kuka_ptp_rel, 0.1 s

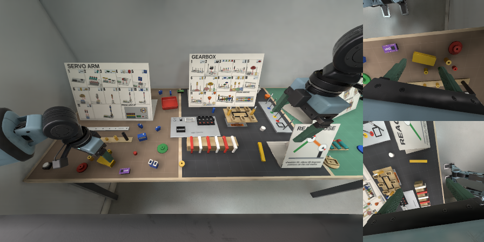R joints 124 66 -82 116 99 -102 -39, 435 -330 1021, 0 0 -100, -100 -1 0, 110. L joints 108 70 -96 122 80 -79 36, 407 329 846, 0 0 -100, 31 95 0, 84. Torso joints 407. Base. Head 0 49. Camera 191 0 1309, 66 0 -76, 0 -100 0

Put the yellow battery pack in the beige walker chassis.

L: PTP_REL {A1 -1.33, A2 -0.29, A3 -0.46, A4 -0.60, A5 -1.27, A6 1.26, A7 0.03}
